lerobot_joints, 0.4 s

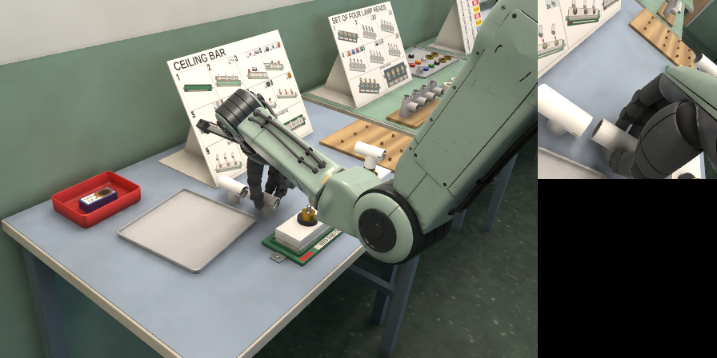R joints 15 14 85 -36 -90 75, 553 -246 44, 0 0 -100, -4 -100 0, 24, tips 20 32 148, 31 74 150, 8 75 149, -13 49 74. Torso joints 729. Base. Camera 57 527 624, 47 -73 -50, -82 -57 7
{"j1.pos": 14.9, "j2.pos": 13.7, "j3.pos": 85.4, "j4.pos": -36.1, "j5.pos": -90.0, "j6.pos": 74.6, "grip.pos": 20, "thumb_x.pos": 19.7, "thumb_y.pos": 31.8, "thumb_z.pos": 148.3, "index_x.pos": 30.6, "index_y.pos": 73.9, "index_z.pos": 149.5, "middle_x.pos": 7.8, "middle_y.pos": 75.0, "middle_z.pos": 149.1, "ring_x.pos": -13.2, "ring_y.pos": 48.7, "ring_z.pos": 73.5, "t1.pos": 728.7, "forward.pos": 0.0, "left.pos": 0.0, "turn_left.pos": 0.0}

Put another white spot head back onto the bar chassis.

{"j1.pos": 15.3, "j2.pos": 13.5, "j3.pos": 87.2, "j4.pos": -36.0, "j5.pos": -91.1, "j6.pos": 73.5, "grip.pos": 7, "thumb_x.pos": 20.8, "thumb_y.pos": 43.0, "thumb_z.pos": 145.7, "index_x.pos": 29.8, "index_y.pos": 67.5, "index_z.pos": 147.7, "middle_x.pos": 7.5, "middle_y.pos": 69.6, "middle_z.pos": 146.9, "ring_x.pos": -13.2, "ring_y.pos": 49.7, "ring_z.pos": 69.6, "t1.pos": 728.7, "forward.pos": 0.0, "left.pos": 0.0, "turn_left.pos": 0.0}
